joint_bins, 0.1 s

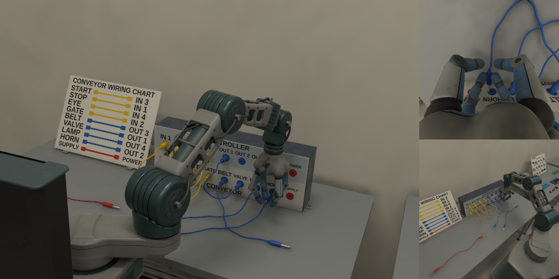R joints 66 -49 49 67 1 64 -60, 597 -300 869, 0 0 -100, 74 67 -1, 27, tips 0 -27 158, 27 0 157, 0 19 160, -19 0 160. Torso joints 564. Base. Camera -749 -604 1625, 86 33 -38, 37 -93 5

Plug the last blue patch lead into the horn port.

135 120 131 124 123 128 132 19 128 128 128 128 128 128 128 128 128 128 128 128 128 128 128 128
